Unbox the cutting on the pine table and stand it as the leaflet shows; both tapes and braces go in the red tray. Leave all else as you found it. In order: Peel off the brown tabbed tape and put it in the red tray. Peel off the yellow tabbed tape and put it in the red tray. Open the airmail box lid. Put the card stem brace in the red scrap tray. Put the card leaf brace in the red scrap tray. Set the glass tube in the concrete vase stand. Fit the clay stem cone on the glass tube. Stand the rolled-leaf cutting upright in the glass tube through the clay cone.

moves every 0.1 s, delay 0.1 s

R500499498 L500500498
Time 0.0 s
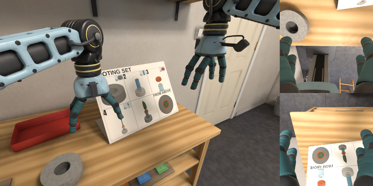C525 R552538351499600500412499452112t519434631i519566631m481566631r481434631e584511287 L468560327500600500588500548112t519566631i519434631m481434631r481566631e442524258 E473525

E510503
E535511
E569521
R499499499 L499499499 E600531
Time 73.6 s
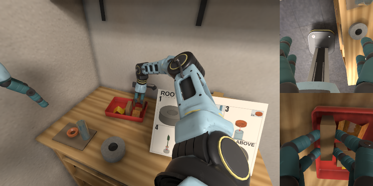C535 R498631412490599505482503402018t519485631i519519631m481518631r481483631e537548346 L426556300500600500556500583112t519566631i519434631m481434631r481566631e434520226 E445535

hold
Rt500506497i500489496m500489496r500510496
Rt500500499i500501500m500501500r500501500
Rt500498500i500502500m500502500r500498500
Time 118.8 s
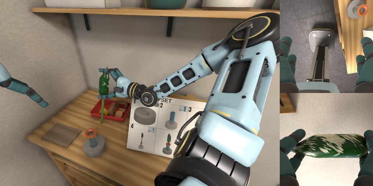C535 R457572365410499543487596476096t520458631i519570628m481570629r481454631e563522326 L425556301500600500556500583112t519566631i519434631m481434631r481566631e434520227 E445535

R450499449520488491500e473508522
R455499453518489491500e472505518
R463499461514490493500e473501514
R476499473509493495500e481500508
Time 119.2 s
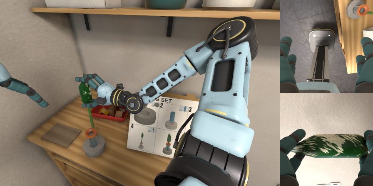C535 R443572350406499533498600496096t520458631i519570628m481570629r481454631e554524332 L426556301500600500556500583112t519566631i519434631m481434631r481566631e435520227 E445535

hold
hold
R499500497
hold
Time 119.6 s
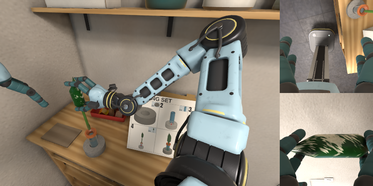C535 R440572347405500530500600500096t520458631i519570628m481570629r481454631e552523333 L426556301500600500556500583112t519566631i519434631m481434631r481566631e435520227 E445535

hold
R499502498500497499500
R498505498499494497500
R498510498499493497500
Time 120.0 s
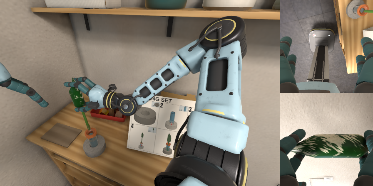C535 R439573347404501527501600499096t520458631i519570628m481570629r481454631e552524333 L426556301500600500556500583112t519566631i519434631m481434631r481566631e435520227 E445535

R499514499499495497500
R500518498
R500520499500498499500
R500522498
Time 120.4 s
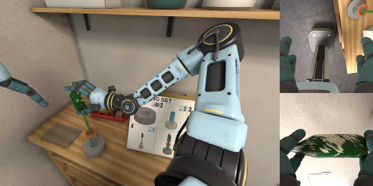C535 R439578347403504523504600499096t520458631i519570628m481570629r481454631e552528335 L426556301500600500556500583112t519566631i519434631m481434631r481566631e434520227 E445535

R500524498e493518512
R501528498e492521513
R501532498e491524514
R501535498e491527514
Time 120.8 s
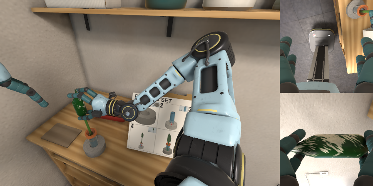C535 R439587347403504522503600499096t520458631i519570628m481570629r481454631e550535339 L426556301500600500556500583112t519566631i519434631m481434631r481566631e434520227 E445535

R501536499
R501536498
R501535498
R500531498
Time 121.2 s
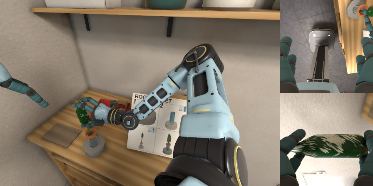C535 R439598347403504522503600499096t520458631i519570628m481570629r481454631e547543343 L426556301500600500556500583112t519566631i519434631m481434631r481566631e434520226 E445535

R500526498
R500521498
R501517498
R501512498
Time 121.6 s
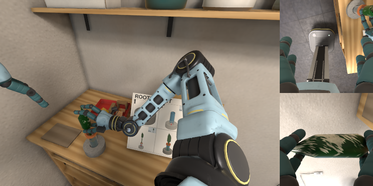C535 R439606347403504522504600499096t520458631i519570628m481570629r481454631e543548345 L426556301500600500556500583112t519566631i519434631m481434631r481566631e434520226 E445535

hold
hold
hold
R500501499
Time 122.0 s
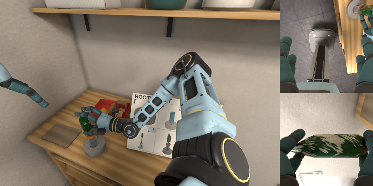C535 R439608347403504522504600499096t521457630i519569629m481569630r481453631e542548346 L426556301500600500556500583112t519566631i519434631m481434631r481566631e434520227 E445535

hold
Rt499510500r500517500
Rt499500501i500492502m500489503r500505501
Rt499479499i500502499m500501499r500484499
Rt499470495i500509495m500510494r500471493
Rt499467491i500512494m500513493r500470491
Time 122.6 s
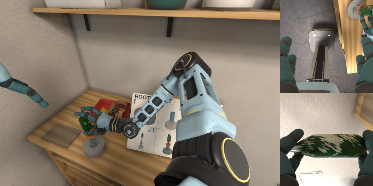C535 R439608347403504522504600499104t521447631i519568629m481567630r481446632e542548345 L426556301500600500556500583112t519566631i519434631m481434631r481566631e434520227 E445535

Rt498474489r500473489
Rt498487493i500505497m500505497r500486493
Rt499498499i500501499r500497498
Rt499503502r500503501
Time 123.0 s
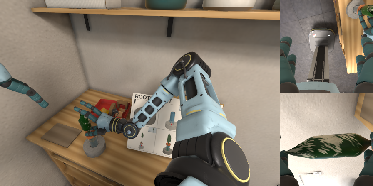C535 R439608347403504522504600499112t519417621i519579623m481579624r481418622e542548345 L426556301500600500556500583112t519566631i519434631m481434631r481566631e434520227 E445535

Rt500504503
R500499499
hold
Rr500503502
hold
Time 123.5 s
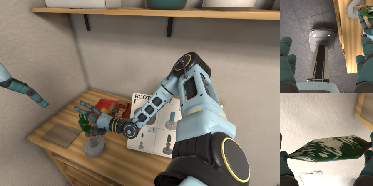C535 R439608347403504522504600499112t519421624i519578623m481579624r481420622e542548345 L426556301500600500556500583112t519566631i519434631m481434631r481566631e434520227 E445535

hold
hold
R502499499r500503502
R507499497
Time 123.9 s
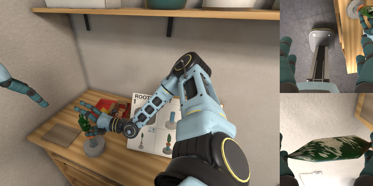C535 R439608347403504522504600499112t519421624i519578623m481579624r481420623e542548345 L426556301500600500556500583112t519566631i519434631m481434631r481566631e434520227 E445535

R514499495r500504502
R525498493e524500494
R534498491e529496491
R540497489e522486490
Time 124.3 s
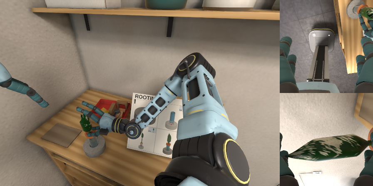C535 R444608346403504522504600499112t519421624i519578623m481579624r481422624e549548344 L426556301500600500556500583112t519566631i519434631m481434631r481566631e435520227 E445535

R543497488e510476491
R544497487r500500499
R542497488r500498499
R531497492
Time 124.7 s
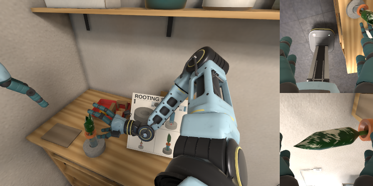C535 R457608342403504522504600499112t519421624i519578623m481579624r481424624e551540341 L426556301500600500556500583112t519566631i519434631m481434631r481566631e434520227 E445535

R519497495
hold
hold
hold
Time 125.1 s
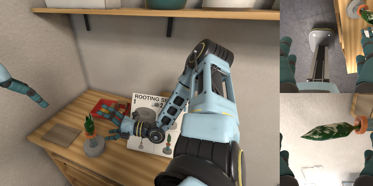C535 R463607341403504522504600499112t519421624i519578623m481579624r481422623e550537340 L426556301500600500556500583112t519566631i519434631m481434631r481566631e434520227 E445535

R500499499
hold
hold
hold
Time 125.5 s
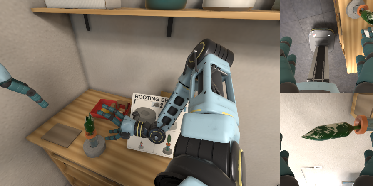C535 R463607341403504522504600499112t519421624i519578623m481579624r481422623e550537340 L426556301500600500556500583112t519566631i519434631m481434631r481566631e434520227 E445535

hold
hold
hold
hold
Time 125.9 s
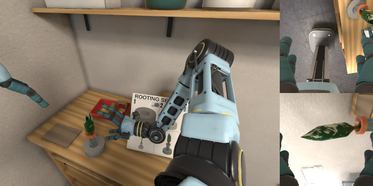C535 R463607341403504522504600499112t519421624i519578623m481579624r481422623e550537340 L426556301500600500556500583112t519566631i519434631m481434631r481566631e434520227 E445535

done
